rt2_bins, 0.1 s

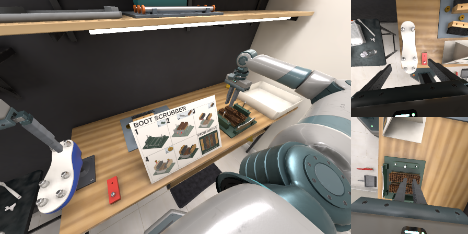R 415 -654 149, -1 0 -100, 100 -9 -1, 20. L 469 200 289, 0 0 -100, 0 -100 0, 128. Base. Camera 122 -48 591, 60 -41 -69, -57 -83 0

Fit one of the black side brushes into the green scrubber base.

0 144 138 126 128 127 126 216 128 128 128 128 128 128 0 128 128 128
